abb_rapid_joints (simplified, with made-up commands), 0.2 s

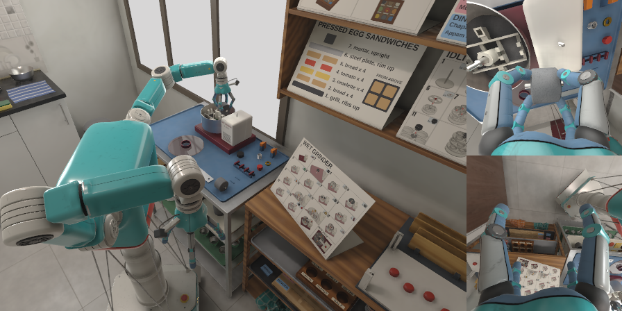R joints 9 147 9 107 -31 87 109, 315 -367 395, 0 0 -100, 0 100 0, 126, tips 0 -73 123, 72 0 123, 0 72 123, -72 0 123. L joints 64 96 -52 81 -74 96 -16, 429 564 250, 6 -11 -99, 94 -34 9, 54, tips 0 35 122, 33 0 122, 0 -33 122, -35 0 123. Torso joints 417. Base. Camera 384 -833 1035, 5 78 -63, 100 -7 0
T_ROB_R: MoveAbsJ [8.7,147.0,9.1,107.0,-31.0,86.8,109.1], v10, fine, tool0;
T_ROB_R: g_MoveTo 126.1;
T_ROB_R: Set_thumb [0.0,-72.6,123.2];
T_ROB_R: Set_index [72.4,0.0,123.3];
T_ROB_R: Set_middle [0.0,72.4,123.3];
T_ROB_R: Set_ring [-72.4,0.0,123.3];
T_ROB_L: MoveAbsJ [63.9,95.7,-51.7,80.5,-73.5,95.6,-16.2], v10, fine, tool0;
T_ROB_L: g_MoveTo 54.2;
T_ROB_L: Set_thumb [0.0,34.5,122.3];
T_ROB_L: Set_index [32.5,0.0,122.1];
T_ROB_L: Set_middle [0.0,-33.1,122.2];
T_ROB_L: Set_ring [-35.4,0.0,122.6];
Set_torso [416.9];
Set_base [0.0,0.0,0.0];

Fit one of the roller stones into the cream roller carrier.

T_ROB_R: Set_index [72.3,0.0,123.3];
T_ROB_R: Set_ring [-72.3,0.0,123.3];
T_ROB_L: MoveAbsJ [62.6,95.9,-56.2,71.1,-72.9,91.8,-19.0], v300, fine, tool0;
T_ROB_L: g_MoveTo 39.7;
T_ROB_L: Set_thumb [0.0,13.2,114.1];
T_ROB_L: Set_index [2.5,0.0,108.7];
T_ROB_L: Set_middle [-2.0,-3.1,109.2];
T_ROB_L: Set_ring [-2.1,0.0,107.9];
